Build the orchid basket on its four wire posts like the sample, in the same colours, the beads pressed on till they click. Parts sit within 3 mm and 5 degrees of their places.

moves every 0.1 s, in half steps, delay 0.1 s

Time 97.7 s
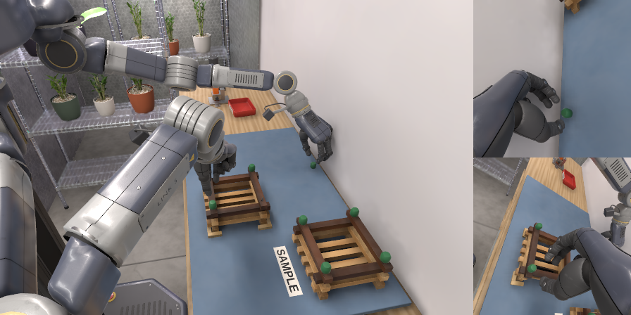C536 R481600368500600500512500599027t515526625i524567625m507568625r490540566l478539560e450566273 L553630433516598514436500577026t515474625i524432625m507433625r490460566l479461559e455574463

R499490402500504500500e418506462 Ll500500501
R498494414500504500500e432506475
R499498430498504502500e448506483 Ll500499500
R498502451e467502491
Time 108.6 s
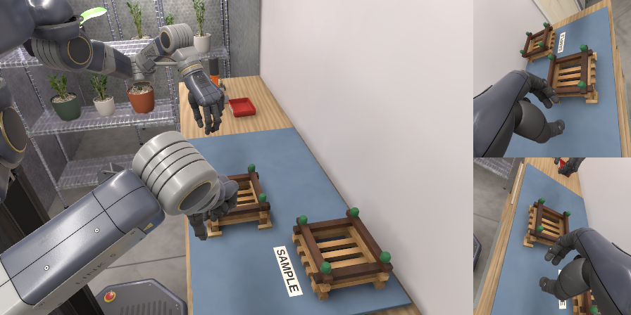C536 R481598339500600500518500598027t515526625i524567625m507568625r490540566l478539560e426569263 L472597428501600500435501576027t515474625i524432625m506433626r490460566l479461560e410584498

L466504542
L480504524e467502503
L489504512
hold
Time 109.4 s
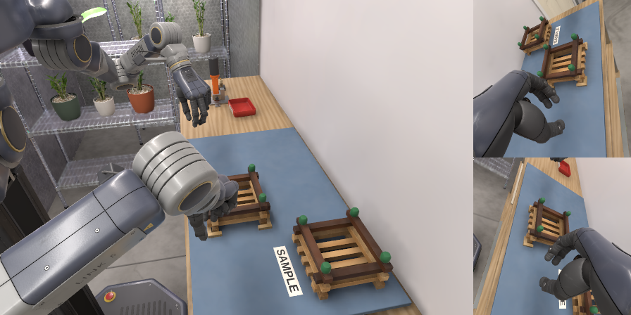C536 R481599339500600500518500598027t515526625i524567625m507568625r490540566l478539560e426569263 L464598438500600500436500577027t515474625i524432625m506433626r490460566l479461560e397586499

hold
hold
hold
hold
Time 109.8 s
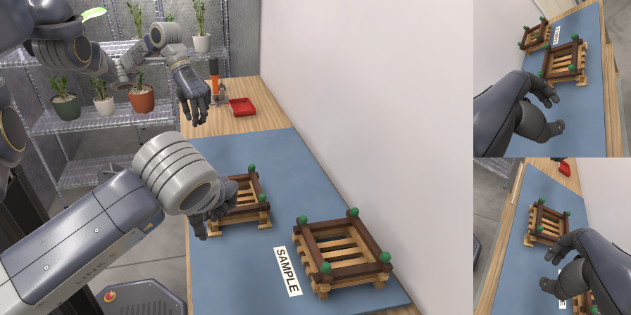C536 R481599339500600500518500598027t515526625i524567625m507568625r490540566l478539560e426569263 L464598438500600500436500577027t515474625i524432625m506433626r490460566l479461560e397586499

hold
hold
hold
hold
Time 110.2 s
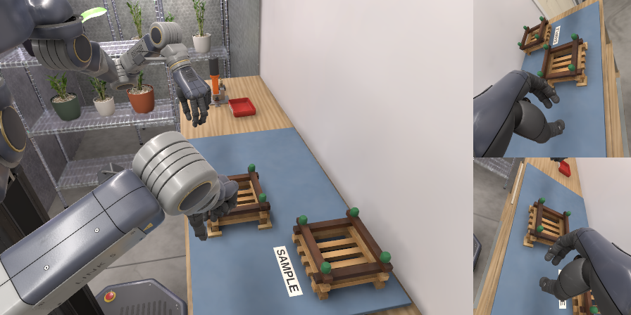C536 R481599339500600500518500598027t515526625i524567625m507568625r490540566l478539560e426569263 L464598438500600500436500576027t515474625i524432625m506433626r490460566l479461560e397586499

done
